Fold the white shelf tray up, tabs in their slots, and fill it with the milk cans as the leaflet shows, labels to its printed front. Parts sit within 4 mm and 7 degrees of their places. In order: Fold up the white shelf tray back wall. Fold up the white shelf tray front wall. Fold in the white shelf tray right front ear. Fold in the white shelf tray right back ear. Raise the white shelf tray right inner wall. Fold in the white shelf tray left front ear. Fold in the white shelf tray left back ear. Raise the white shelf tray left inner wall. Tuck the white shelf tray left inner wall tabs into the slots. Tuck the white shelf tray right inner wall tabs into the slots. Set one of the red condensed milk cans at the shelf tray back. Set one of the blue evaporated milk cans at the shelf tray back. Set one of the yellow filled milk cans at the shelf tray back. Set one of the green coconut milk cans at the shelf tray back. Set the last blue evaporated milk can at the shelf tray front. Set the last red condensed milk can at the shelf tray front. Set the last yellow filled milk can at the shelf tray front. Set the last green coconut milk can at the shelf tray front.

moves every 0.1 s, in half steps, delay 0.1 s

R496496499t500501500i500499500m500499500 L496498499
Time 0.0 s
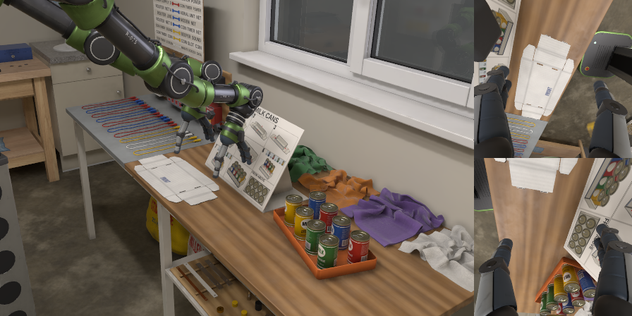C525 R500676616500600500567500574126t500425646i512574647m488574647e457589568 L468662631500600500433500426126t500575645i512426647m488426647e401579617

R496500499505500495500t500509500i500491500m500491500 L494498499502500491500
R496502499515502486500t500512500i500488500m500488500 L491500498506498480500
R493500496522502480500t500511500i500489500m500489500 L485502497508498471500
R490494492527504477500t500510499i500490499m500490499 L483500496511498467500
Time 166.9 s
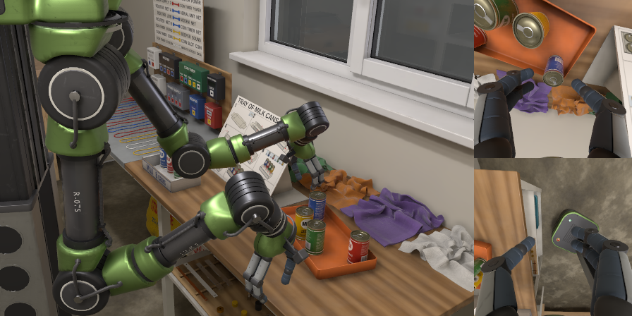C525 R521663451500600500425500434056t500462646i512536646m488536646e433650437 L561673589524597508439509579058t500538645i512463646m488463646e477635556

L538502524494482501500
hold
hold
hold
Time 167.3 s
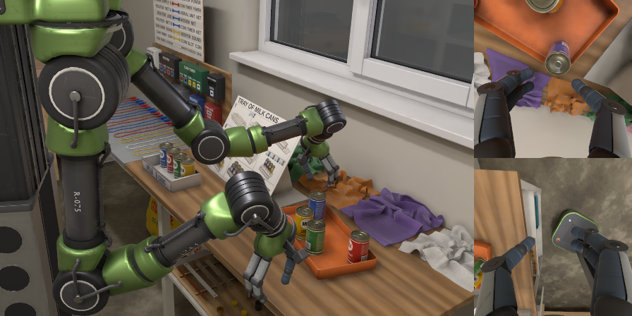C525 R521663451500600500425500434056t500462646i512536646m488536646e433650437 L568674593522597507431511571058t500538645i512463646m488463646e483630559

hold
hold
L498514500498500509500
L498530500494500520500
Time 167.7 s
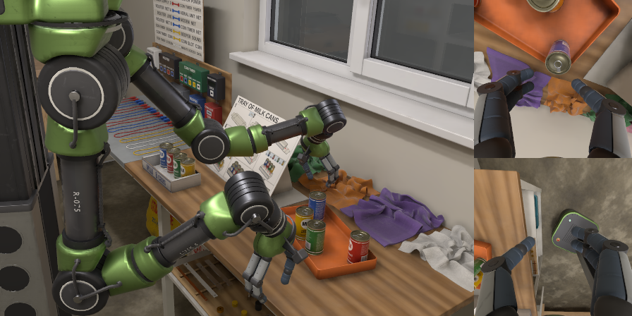C525 R521663451500600500425500434056t500462646i512536646m488536646e433650437 L568674593522597507431511571058t500538645i512463646m488463646e484629559

L498544500492500529500
L496550501491500531500
L496550501491500525500
L494548501494500518500
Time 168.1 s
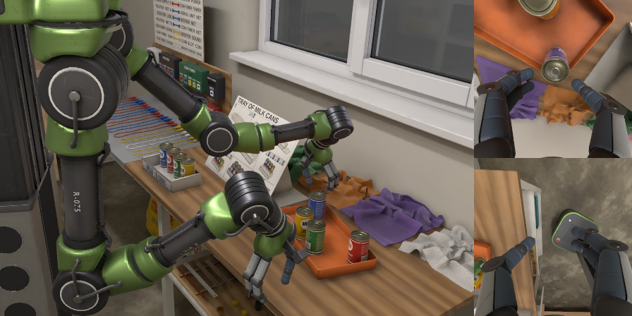C525 R521663451500600500425500434056t500462646i512536646m488536646e433650437 L568681593507600503430503571058t500538645i512463646m488463646e492622561

L496542499496500511500
L496534499497500507500
L498520499
L498510500
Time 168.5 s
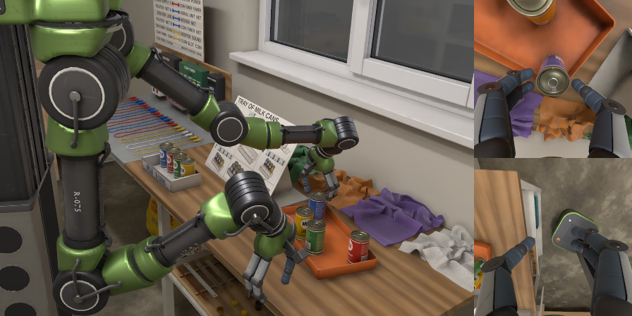C525 R521663451500600500425500434056t500462646i512536646m488536646e433650437 L567688593500600501430500571058t500538645i512463646m488463646e496617562

hold
hold
hold
hold
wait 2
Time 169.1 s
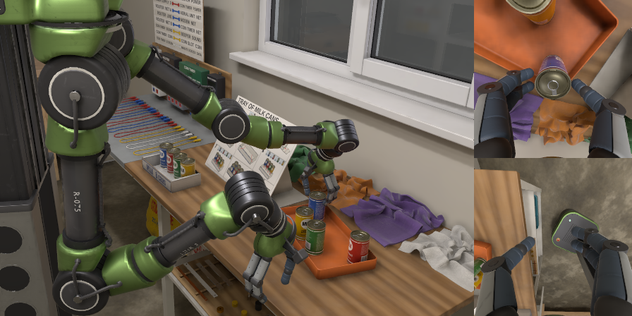C525 R521663451500600500425500434056t500462646i512536646m488536646e433650437 L567689593500600500430500571058t500538645i512463646m488463646e496617562

L496496499
hold
hold
L498498499
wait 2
Rt500499500i500501501m500501500 Lt500496500i500504500m500504500
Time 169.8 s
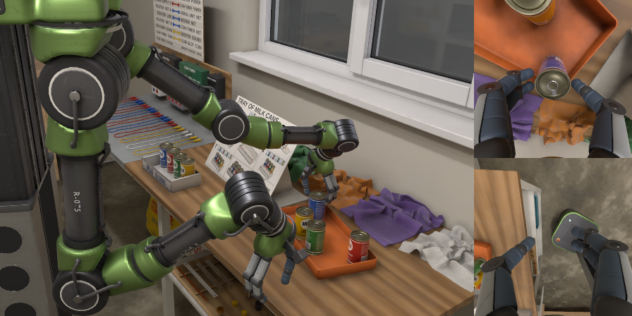C525 R521663451500600500425500434056t500462646i512536646m488536646e433650437 L567689593500600500430500571058t500538645i512463646m488463646e496617562

Lt500489500i500511500m500511500
Lt500496500i500503500m500503500
Rm500501500 Lt500501500i500502500m500502500
Lt500496500i500502500m500503500
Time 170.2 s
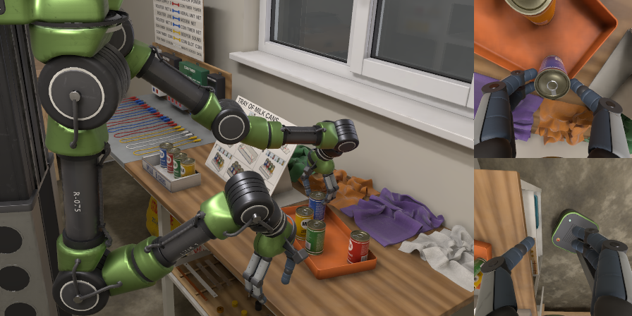C525 R521663451500600500425500434058t500462646i512537647m488537646e433650437 L567689593500600500430500571051t500535645i512467646m488467647e496617562

Lt500488498i500509499m500509499
Lt500482495i500513497m500514497
Lt500482495i500514497m500514497
R500500502 L498496500500500498500i500514497m500515497
R513502522500496500500 L498480499505500486500t500483496i500515497
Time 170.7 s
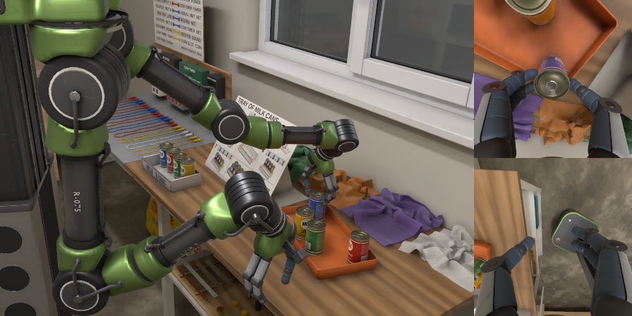C525 R521663451500600500425500434058t500462646i512537647m488537646e433650437 L567689593500600500430500571046t500531645i512469646m488468647e496617562

R530504542500492500500 L496464499510500473500
R546506563500490500500 L493442497515500458500
R560508580500488500500 L489422496518500444500
R572510596502488500500 L486404495523500431500
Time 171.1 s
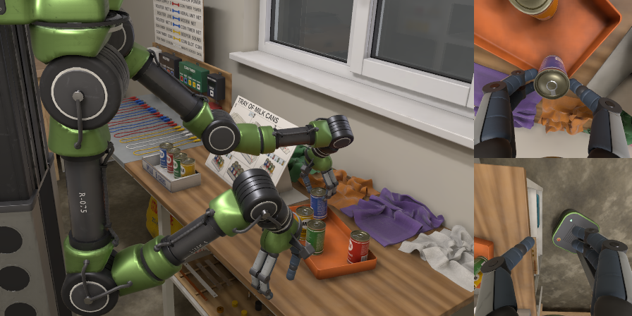C525 R527664458500600500427500431058t500462646i512537647m488537646e441651437 L567683593516599506430507571046t500531645i512469646m488468647e483630559

R584512612501488498500 L486388495527498415500
R591514624501490498500 L484384492525492408500
R597514631500492498500 L473408482506470410500
R600514635502494500500 L464440471477452419500
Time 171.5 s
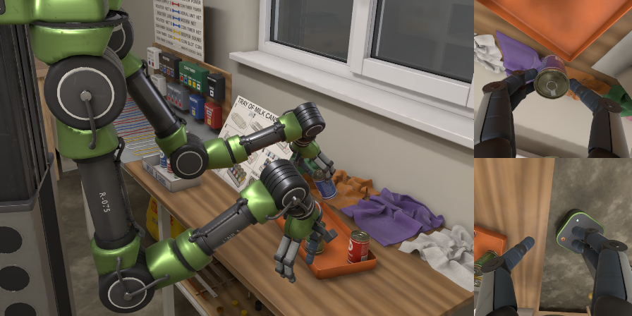C525 R541667476500600500432500427058t500462646i512537647m488537646e458649442 L566666592558579519437529572046t500531645i512469646m488468647e461644553

R600514635 L457470467449438432500
R600514635 L456488463431436444500
R599514633 L454496462420436455500
R599514633 L453500460414436465500
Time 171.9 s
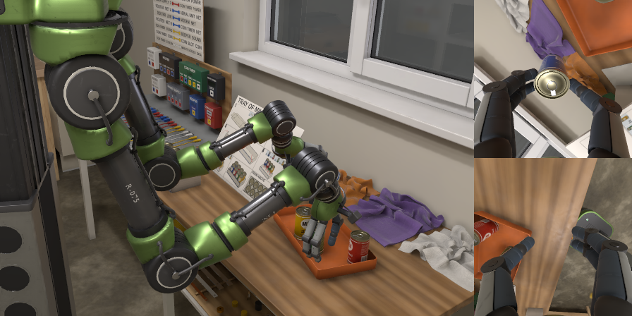C525 R558670499499600500433499425058t500462646i512537647m488537646e476643453 L560661587577558524437569536046t500531645i512469646m488468647e448648551

R601514632501502498500 L453500458410436474500
R599512631501504498500 L453498460407436481500
R592512622 L453498460406438485500
R583510610501504498500 L453498460407436489500
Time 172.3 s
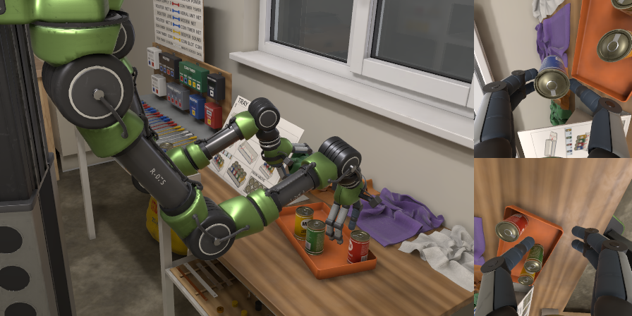C525 R575672521499600500433499426058t500462646i512537647m488537646e492631467 L553661580578559523447581473046t500531645i512469647m488468647e442649551

R568508589501504498500 L455498457408434493500
R552506566501504498500 L455498457409432499500
R530502538 L457496457413430504500
R514500515 L457496459414428512500
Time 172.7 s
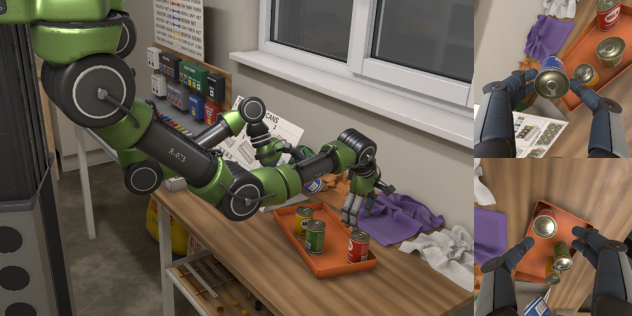C525 R586674536499600500431499427058t500462646i512537647m488537646e502619476 L546661574571567519471553420046t500531645i512469647m488468647e436650550

L459496458419424521500
L462496460425422532500
L467496463435424546500
L472496468446428558500
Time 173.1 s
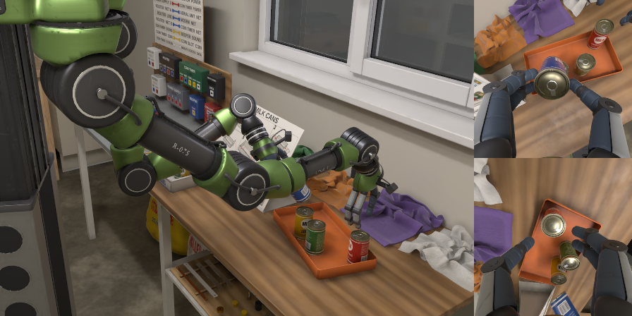C525 R588674537500600500431500428058t500462646i512537647m488537646e503618477 L539661567554583512508510401046t500531645i512469647m488468647e435650550

L477496473458436565500
L482496477469444567500
L485494481479454558500
L488494484486464546500
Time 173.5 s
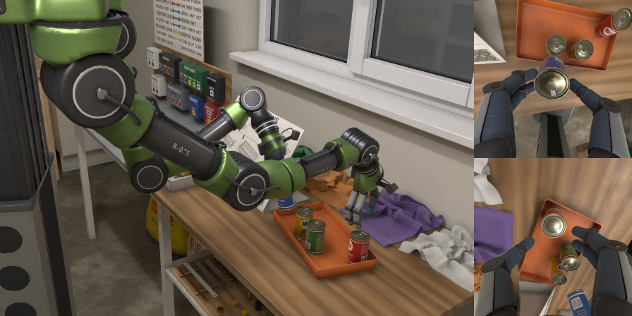C525 R588674537500600500431500428058t500462646i512537647m488537646e503618477 L535662563517598504542496409046t500531645i512469647m488468647e447648553

L489494490492478529500
L492496494
hold
hold
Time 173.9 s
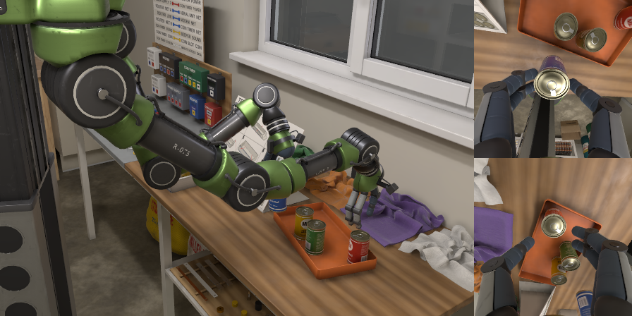C525 R588674537500600500431500428058t500462646i512537647m488537646e503618477 L533661561500600500554500416046t500531645i512469647m488468647e451647554

L500498498
L500498498500500500500
R500508498
R501522496
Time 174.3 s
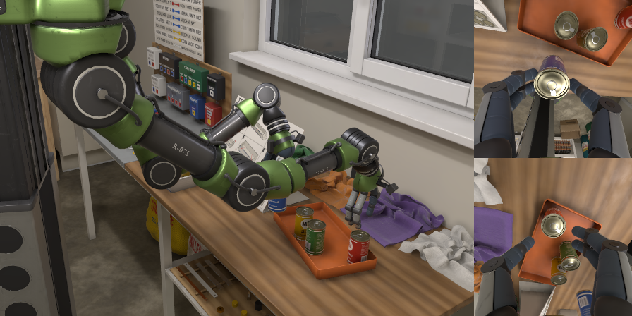C525 R588674537500600500431500428058t500462646i512537647m488537646e503618477 L533661561500600500554500416046t500531645i512469647m488468647e451647554

R501536496500498500500
R501546496
R499550496
R499552496
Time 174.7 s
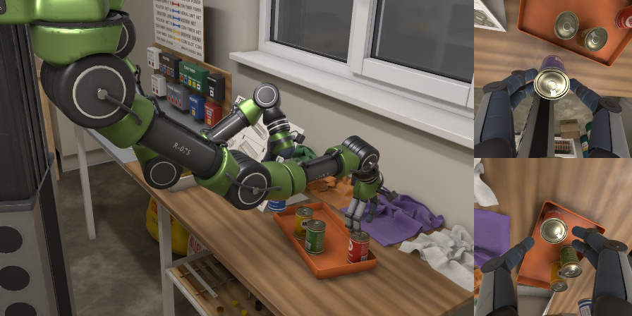C525 R588682537500600500432500427058t500462646i512537647m488537646e504617477 L533661561500600500554500416046t500531645i512469647m488468647e451647554

R499546496
R497538497
R497526497
hold
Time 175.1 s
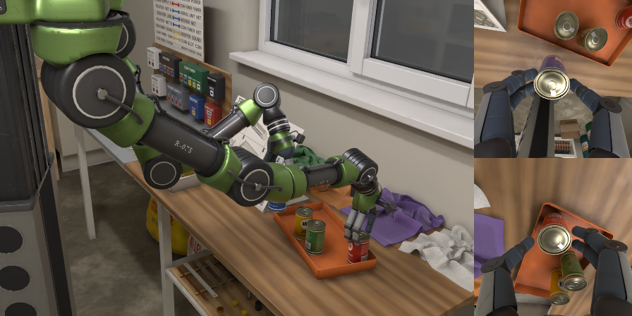C525 R588689537500600500432500427058t500462646i512537647m488537646e505615478 L533661561500600500554500416046t500531645i512469647m488468647e451647554

R498504499
hold
hold
hold
Rt500505500i500495500m500495500
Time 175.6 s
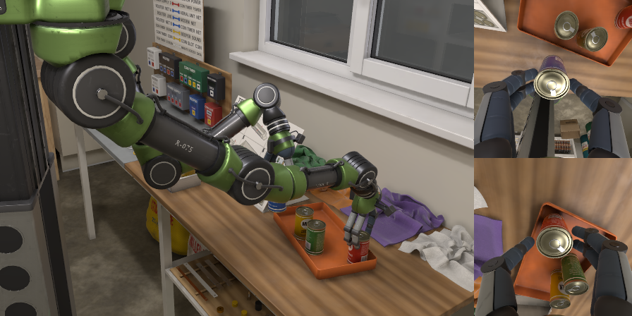C525 R588690537500600500432500427058t500462646i512537647m488537646e505615478 L533661561500600500554500416046t500531645i512469647m488468647e451647554

Rt500508500i500493500m500493500
Rt500505499i500496499m500496500
Rt500510498i500492498m500492499
Rt500516496i500488497m500488498
Rt500516496m500487498
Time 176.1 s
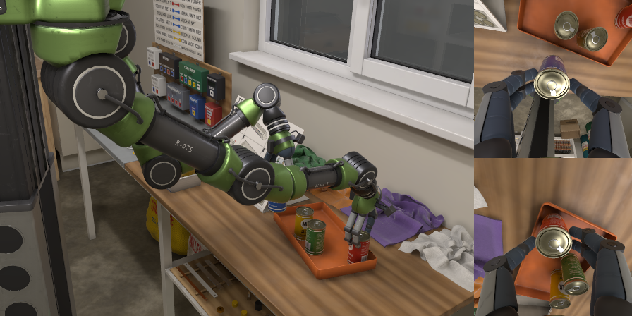C525 R588690537500600500432500427047t500468645i512532646m488532646e505615478 L533661561500600500554500416046t500531645i512469647m488468647e451647554

R498490499t500517495i500486497m500485497
R498468499t500517496i500485497
R498438499
R497404497
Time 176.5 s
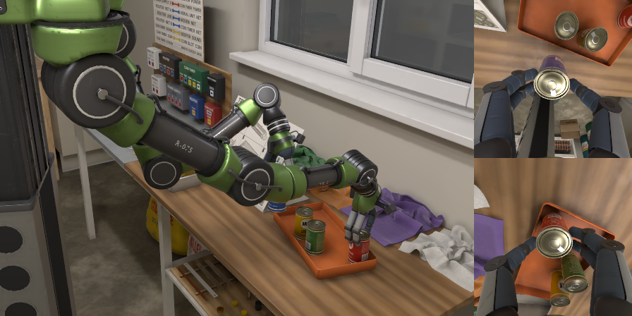C525 R589686537500600500432500427046t500469645i512532646m488532647e504616477 L533661561500600500554500416046t500531645i512469647m488468647e451647554

R494378493
R488366476500498500500
R476374452
R459416413
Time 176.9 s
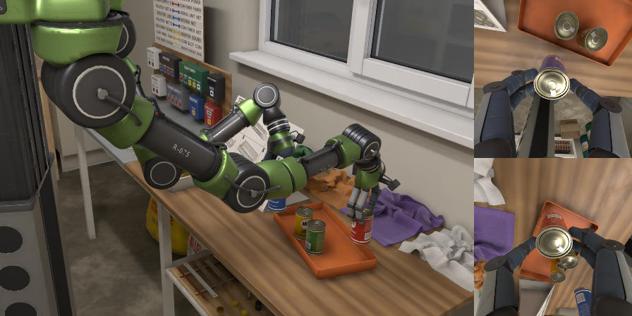C525 R587666534500600500432501427046t500469645i512531646m488532647e502620475 L533661562500600500554500416046t500531645i512469647m488468647e451647554

R443456380
R432486358
R427496349
R425500347
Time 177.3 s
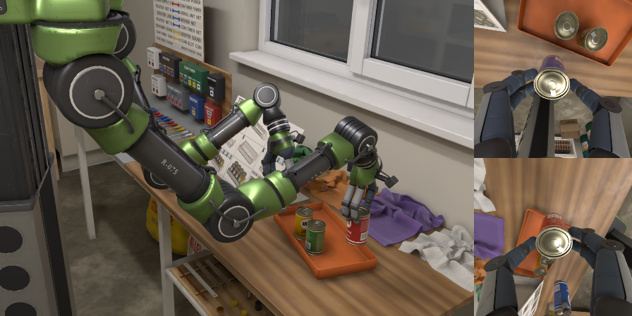C525 R578660514501600501432501426046t500469645i512531646m488532647e492633463 L533661561500600500554500416046t500531645i512469647m488468647e451647554

R427502347499502502500
R427502349499504502500
R427502349498506500500 Lt500484496i500515496m500516496
R427502349498508500500
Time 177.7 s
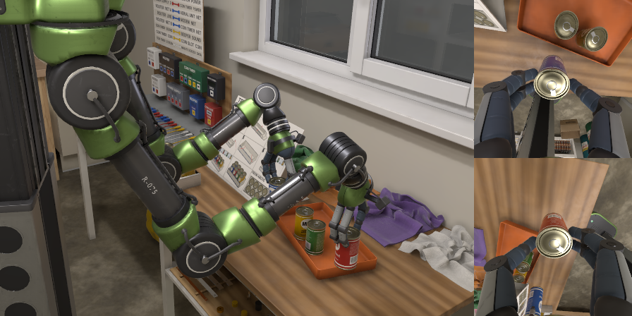C525 R566661489500600501431501428046t500469645i512531646m488532647e479642450 L533661561500600500554500416046t500531645i512469647m488468647e451647554

R428502351498510500500
R432502360500512502500
R438502375500512502500
R449502397499510502500
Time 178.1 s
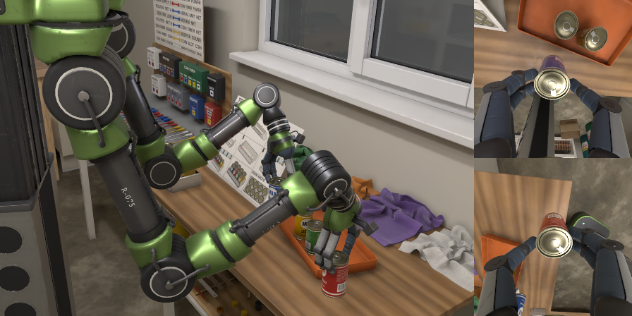C525 R555661465500600501427501432046t500469645i512531646m488532647e467648441 L533661561500600500554500416046t500532645i512469646m488468647e451647554

R461502421498508500500
R476500452
hold
hold
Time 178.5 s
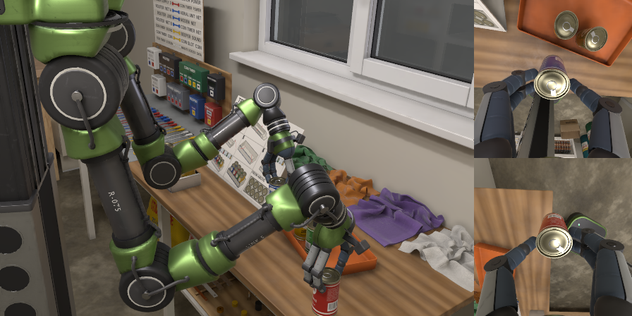C525 R550661455500600500424500435046t500469645i512531646m488532647e461649439 L533661561500600500554500416046t500532645i512469646m488468647e451647554

hold
R496498499
hold
B500501500
B498505502
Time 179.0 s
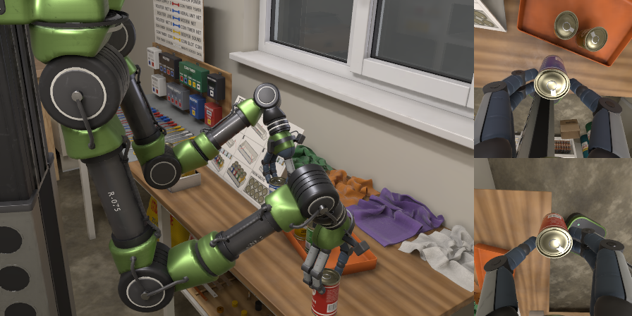C525 R550662455500600500424500435046t500469645i512531646m488532647e461649439 L533661561500600500554500416046t500532645i512469646m488468647e451647554

R498498500 B496511506
B494519509
B491527513
B489534516
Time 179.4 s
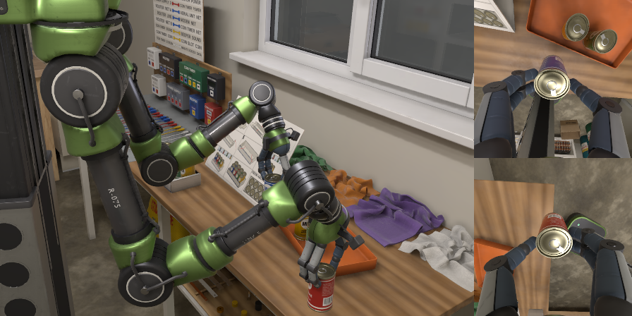C525 R547662465500600500426500433046t500469645i512531646m488532647e459649447 L528661571500600501556500417046t500532645i512469646m488468647e445647562

B486540519
B484545522
B482551525
B481555527
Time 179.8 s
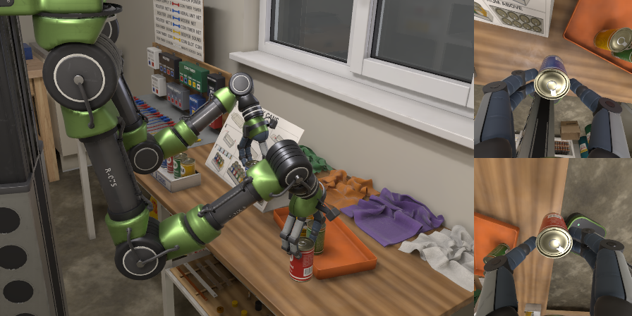C525 R538662492500600500431500428046t500469645i512531646m488532647e451649468 L512661597500600500561500421046t500532645i512469646m488468647e430647582

B479559529
B478562531
B477565532
Ri500486497m500484496 B477566533
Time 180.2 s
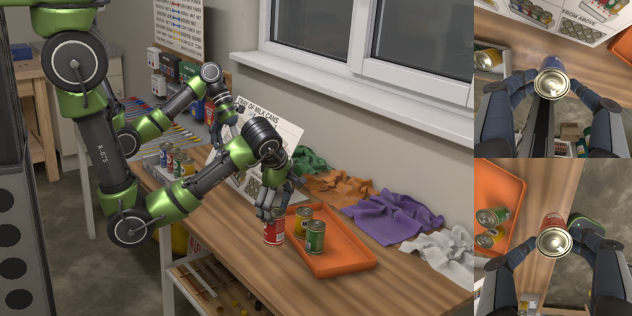C525 R523662529500600500437500422046t500469645i512531646m488532647e439649497 L488661630500600500568500427046t500532645i512469646m488468647e408647608

B476567533
B476567533
B477566532
B478563531
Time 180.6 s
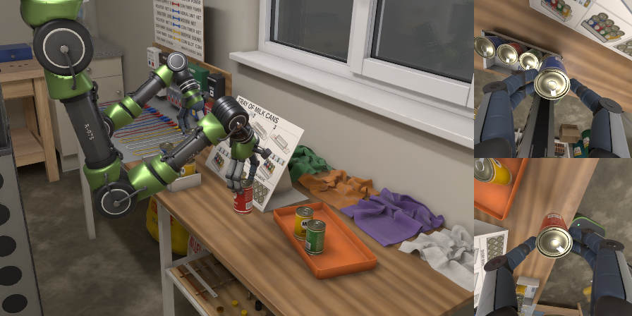C525 R503662567500600500446500416046t500469645i512531646m488532646e423649526 L457661664500600500575500434046t500532645i512469646m488468647e380647634

B478560530
B480557528
B482553526
B483548524
